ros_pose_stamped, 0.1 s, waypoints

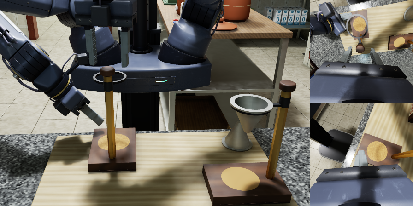R 390 -126 853, -17 61 -77, 91 39 11, 0. L 505 -81 1054, 0 0 -100, 24 97 0, 56. Base. Camera 1166 -36 1271, -90 7 -43, 7 100 1
right_pose: {position: {x: 0.3895, y: -0.1258, z: 0.8532}, orientation: {x: -0.502, y: -0.797, z: -0.226, w: 0.250}}
right_gripper: {position: 0.0000}
left_pose: {position: {x: 0.5049, y: -0.0809, z: 1.0543}, orientation: {x: -0.121, y: -0.993, z: 0.001, w: 0.000}}
left_gripper: {position: 0.0559}
base: {forward: 0.0000, left: 0.0000, turn_left: 0.000}

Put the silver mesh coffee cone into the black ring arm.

right_pose: {position: {x: 0.3835, y: -0.1170, z: 0.8831}, orientation: {x: -0.355, y: -0.822, z: -0.373, w: 0.243}}
right_gripper: {position: 0.0400}
left_pose: {position: {x: 0.4977, y: -0.0500, z: 1.0562}, orientation: {x: -0.117, y: -0.993, z: 0.001, w: 0.000}}
left_gripper: {position: 0.0859}
base: {forward: 0.0004, left: -0.0007, turn_left: 0.000}
